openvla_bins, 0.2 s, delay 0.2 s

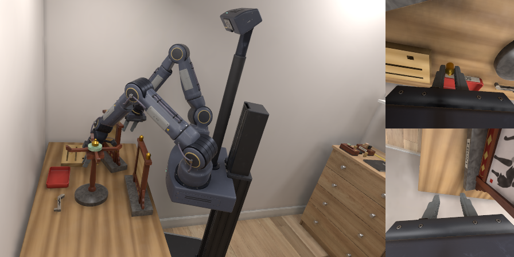R -377 4 1539, -48 78 40, -68 -4 -73, 44. L -528 170 1297, -49 83 25, 40 47 -79, 19. Base. Camera 817, 20 -90 -39

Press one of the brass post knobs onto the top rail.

128 128 128 128 128 128 102 127 92 127 127 155 142 0 128 128 128
